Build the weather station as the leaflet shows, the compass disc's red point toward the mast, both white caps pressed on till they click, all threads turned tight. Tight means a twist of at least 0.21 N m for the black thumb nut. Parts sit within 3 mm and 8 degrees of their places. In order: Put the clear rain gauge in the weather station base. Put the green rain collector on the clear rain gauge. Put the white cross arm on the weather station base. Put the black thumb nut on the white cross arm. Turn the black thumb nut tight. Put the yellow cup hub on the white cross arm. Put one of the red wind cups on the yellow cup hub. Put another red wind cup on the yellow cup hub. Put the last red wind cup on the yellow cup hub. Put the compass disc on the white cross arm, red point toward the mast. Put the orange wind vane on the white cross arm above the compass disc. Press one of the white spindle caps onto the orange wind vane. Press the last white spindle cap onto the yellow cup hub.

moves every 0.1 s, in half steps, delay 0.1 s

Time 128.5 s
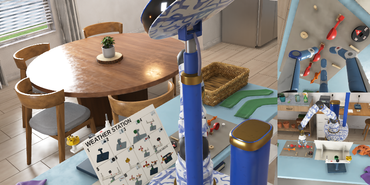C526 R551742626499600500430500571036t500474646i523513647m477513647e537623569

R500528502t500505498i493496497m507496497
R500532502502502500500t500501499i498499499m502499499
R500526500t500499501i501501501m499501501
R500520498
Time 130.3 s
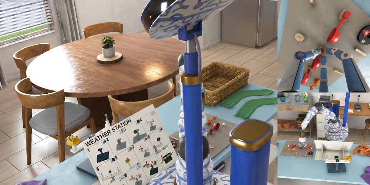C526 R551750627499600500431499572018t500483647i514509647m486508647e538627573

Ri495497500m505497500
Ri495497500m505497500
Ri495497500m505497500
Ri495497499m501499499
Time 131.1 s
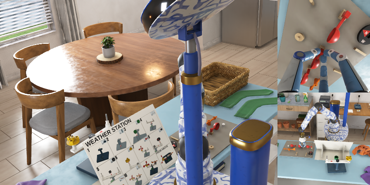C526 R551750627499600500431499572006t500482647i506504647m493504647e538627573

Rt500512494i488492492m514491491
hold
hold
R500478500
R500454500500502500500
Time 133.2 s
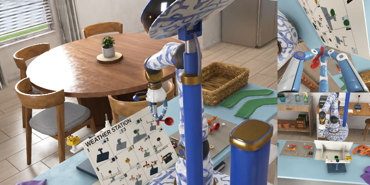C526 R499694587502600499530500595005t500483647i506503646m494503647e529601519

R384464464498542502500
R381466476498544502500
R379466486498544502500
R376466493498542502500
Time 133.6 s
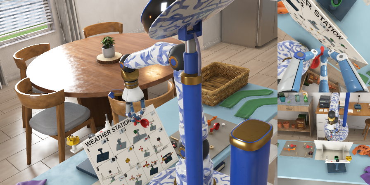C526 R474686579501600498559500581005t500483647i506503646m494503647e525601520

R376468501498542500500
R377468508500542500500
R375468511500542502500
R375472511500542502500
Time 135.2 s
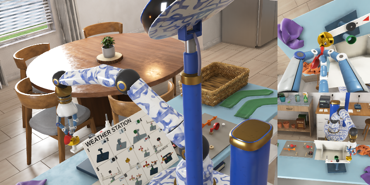C526 R404699581497600496599502490005t500482647i506503646m494503646e477629545

R500508500496500500500
R500516502492498498500
R500516502
R500510502t500513494i490491493m511490492
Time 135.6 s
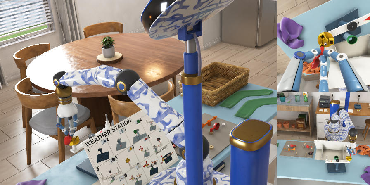C526 R404701581498600494600501491005t500482647i506503646m494503646e476630547

R500508500
R500508500
hold
hold
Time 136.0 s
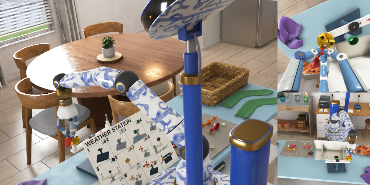C526 R403703581498600493600501491005t500482647i506503646m494503646e476631547

hold
hold
R500512500500504500500
R500522500
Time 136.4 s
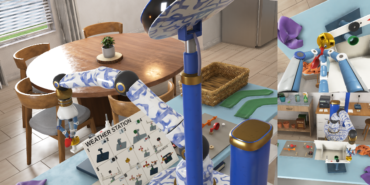C526 R403704581498600493600501491005t500482647i506503646m494503646e476631547

R500516500500504498500
hold
R500500500500500500500
hold
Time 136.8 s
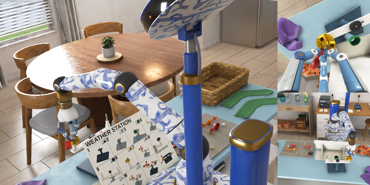C526 R403707581499600493599500488005t500482647i506503646m494503646e475632547

Rt500511496i492493495m509492494
Rt500504498i497497498m503497498
R498500500t500499500i501500500m499500500
Ri501501500m499501500
Rt500499500i502501500m499501500
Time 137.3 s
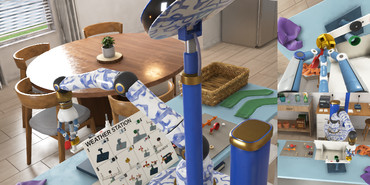C526 R403707581499600493599500488007t500481647i507503646m493503647e475632547

R500498500t500498500i502501500m498501500
R500494500t500495500i506503500m495503500
R500486500t500491499i512507500m487507499
R500478500t500495500m489506500
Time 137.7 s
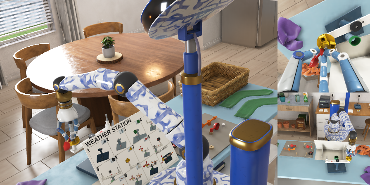C526 R403706581499600493599500488012t500478647i509505646m491505647e475632547

R500484500t500499500m492505500
Rt500503500i503502500
Rt500504500
hold
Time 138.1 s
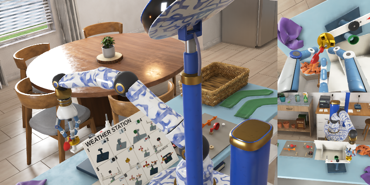C526 R403703581499600493599500488031t500474647i520511646m481511647e475632547

R502498500t500499500i503502500m497502500
R500484500
R502468502500498500500
R513450513500488500500t500499500
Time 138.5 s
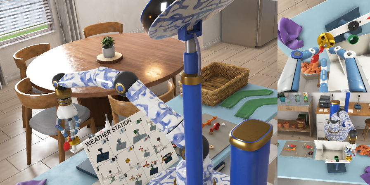C526 R403702581499600493599500488034t500475647i522512646m479513647e475631547

R528438530500476500500
R551452557500466500500
R574478580500460500500
R583504588500458500500
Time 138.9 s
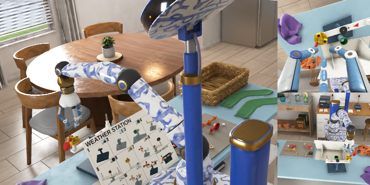C526 R409691588500600493600501505036t500474647i523513646m477513647e479629549

R585520591502458500500
R583528588502458500500
R583530588502458500500
R583532588502458500500
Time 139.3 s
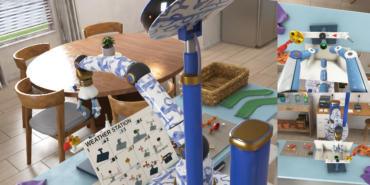C526 R428694609501600494593501537036t500474647i523513646m477513647e488628558

R583532588502458500500
R583532588502458500500e537522550
R586534587502456500500
R590534583500458500500
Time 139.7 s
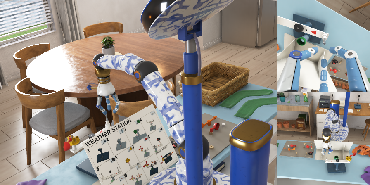C526 R446701628502600496577501564036t500474647i523513646m477513647e496631567

R592534575502458500500
R599534563502458500500
R607534554502458500500
R612536540500458502500
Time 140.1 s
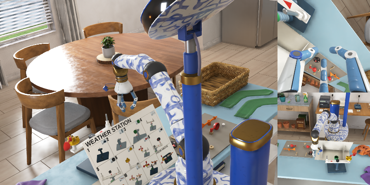C526 R467709645503600498552501585036t500474647i523513646m477513647e505636576

R617536528500458502500
R619534514502458502500
R622534502502458500500
R623532492500458500500e576480494
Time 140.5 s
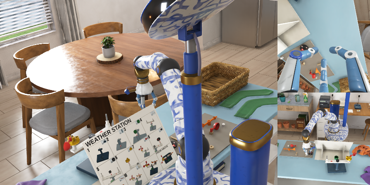C526 R492717652501600499522501597036t500474647i523513646m477513647e519634579

R621532488498458502500
R621532486500458502500
R619532484500458500500
R621532484500458500500
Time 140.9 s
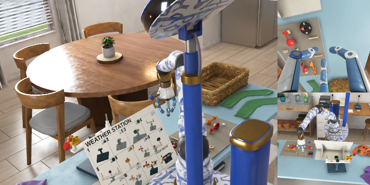C526 R515723651501600500494500600036t500474647i523513646m477513647e535630577

R621532486498458502500
R621534486498458502500
R619536484500458500500
R613536484500458500500
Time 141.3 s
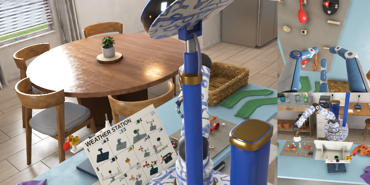C526 R542731648500600500463500593036t500474647i523513646m477513647e550631575

R603536487498462500500
R577534492498472500500
R546528494500480500500
R522516497
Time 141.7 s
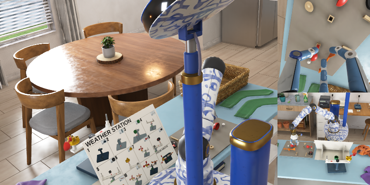C526 R567740645499600499436500576036t500474647i523513646m477513647e562637575

hold
R500500500500500500500
hold
hold
R500514500502498498500t500501500i499500500m501499500
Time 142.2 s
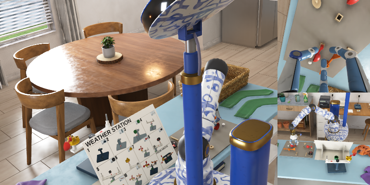C526 R570742645499600500432500573036t500474647i523513646m477513647e564638575

R502528498502496498500
R502530498e512516505
R500526500
R500520500
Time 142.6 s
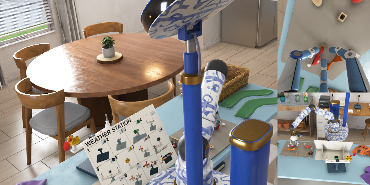C526 R570746645500600500431500572034t500475647i522513646m478513647e565640576

R498516500
R500508500
hold
hold
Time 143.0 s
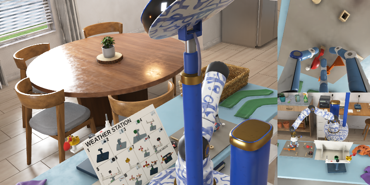C526 R570750645500600500431500572034t500475647i522513646m478512647e566642577

hold
Rt500505500i496497500m504498500
hold
Rt500506500m504497500
Rt500506500i496498500m504497500
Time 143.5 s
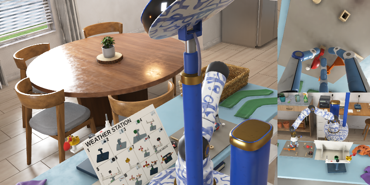C526 R570750645500600500431499572027t500480647i519511646m481511647e566642577

Rt500505500i496498500m504497500
Rt500506500i496498500m505498500
Rt500500499i496498500m505498500
Rt500500499i496498500m505498500
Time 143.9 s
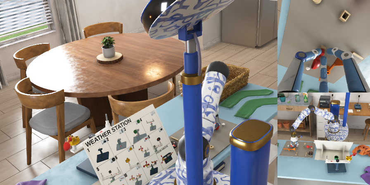C526 R570750645500600500431499572017t500484648i515509647m486508647e566642577

Ri496498500m505497500
Ri496497500m505497500
Ri496497500m505497500
Ri496497500m501499500
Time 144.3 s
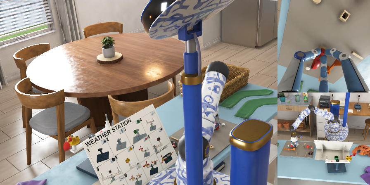C526 R570750645500600501431499572011t500483647i511506647m491506647e566642577

Ri495497500m500500499
R500500500t500503499i497498498m505497497
Rt500507497i493496495m511494494
Rt500509496i491495494m513492493
